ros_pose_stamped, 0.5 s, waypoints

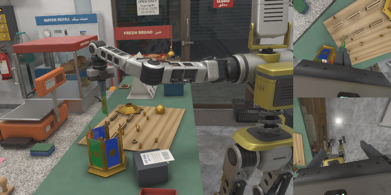R 388 -217 416, 0 0 -100, 0 -100 0, 110. L 190 706 243, 0 0 -100, 37 -93 0, 2. Base. Camera -899 686 603, 93 -16 -34, -18 -98 -5
right_pose: {position: {x: 0.3883, y: -0.2166, z: 0.4161}, orientation: {x: -1.000, y: 0.000, z: 0.000, w: 0.001}}
right_gripper: {position: 0.1100}
left_pose: {position: {x: 0.1896, y: 0.7055, z: 0.2432}, orientation: {x: -0.982, y: -0.191, z: 0.000, w: 0.002}}
left_gripper: {position: 0.0019}
base: {forward: 0.0000, left: 0.0000, turn_left: 0.000}

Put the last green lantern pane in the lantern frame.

right_pose: {position: {x: 0.3883, y: -0.2169, z: 0.4159}, orientation: {x: -1.000, y: 0.000, z: 0.000, w: 0.001}}
left_pose: {position: {x: 0.0322, y: 0.6791, z: 0.2824}, orientation: {x: -0.899, y: -0.438, z: -0.002, w: -0.002}}
left_gripper: {position: 0.0000}
base: {forward: -0.0002, left: 0.0001, turn_left: 0.000}
